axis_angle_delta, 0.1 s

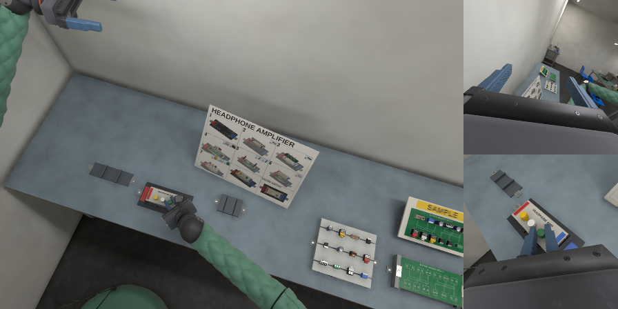R 616 -159 61, 45 63 -63, 81 -59 -1, 17. L 893 23 660, 15 -99 -7, -98 -16 14, 110. Camera 374 -404 1230, 39 5 -92, 26 -96 5

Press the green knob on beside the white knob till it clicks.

right position: 0.1 0.0 -0.3; rotation: -0.53 0.84 -0.04 0.3; gripper: 0.8
left position: 0.1 0.0 0.0; rotation: -0.76 -0.57 0.30 0.1
